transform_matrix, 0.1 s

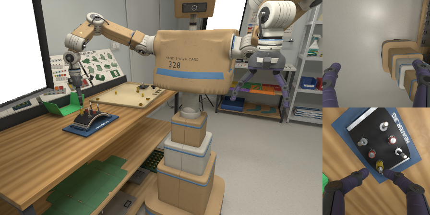R 350 -510 140, 0 0 -100, 61 79 0, 25, tips 0 -21 146, 0 20 147. L 389 332 285, 0 0 -100, 0 -100 0, 126, tips 0 75 146, 0 -74 147. Base. Camera 1003 299 485, -83 -41 -38, -44 90 -2
right matrix: -0.794 0.607 0.003 0.350 0.607 0.794 0.001 -0.510 -0.002 0.003 -1.000 0.140; gripper: 0.025; thumb: 0.000 -0.021 0.146; index: 0.000 0.020 0.147
left matrix: 1.000 0.001 -0.003 0.389 0.001 -1.000 -0.001 0.332 -0.003 0.001 -1.000 0.285; gripper: 0.126; thumb: 0.000 0.075 0.146; index: 0.000 -0.074 0.147
base: 0.000 0.000 0.000

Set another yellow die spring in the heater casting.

right matrix: -0.884 0.468 -0.002 0.315 0.468 0.884 -0.006 -0.535 -0.002 -0.006 -1.000 0.161; gripper: 0.028; thumb: 0.000 -0.023 0.146; index: 0.000 0.022 0.147
left matrix: 1.000 0.001 -0.002 0.389 0.001 -1.000 -0.001 0.333 -0.002 0.001 -1.000 0.285
